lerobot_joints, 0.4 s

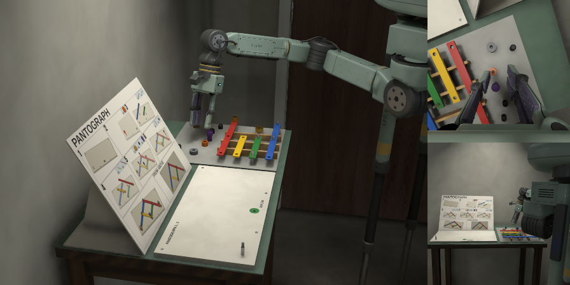R joints 100 94 -79 84 -78 87 -34, 596 -465 77, 28 10 -96, 33 -95 0, 34. Torso joints 618. Base. Camera 1481 759 706, -55 -72 -42, -79 61 0
{"j1.pos": 99.9, "j2.pos": 93.5, "j3.pos": -79.0, "j4.pos": 83.5, "j5.pos": -77.8, "j6.pos": 87.4, "j7.pos": -34.1, "grip.pos": 28, "t1.pos": 618.2, "forward.pos": 0.0, "left.pos": 0.0, "turn_left.pos": 0.0}

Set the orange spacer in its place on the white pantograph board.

{"j1.pos": 99.0, "j2.pos": 91.8, "j3.pos": -78.9, "j4.pos": 82.6, "j5.pos": -76.6, "j6.pos": 90.1, "j7.pos": -48.3, "grip.pos": 28, "t1.pos": 618.1, "forward.pos": 0.0, "left.pos": -0.1, "turn_left.pos": 0.0}
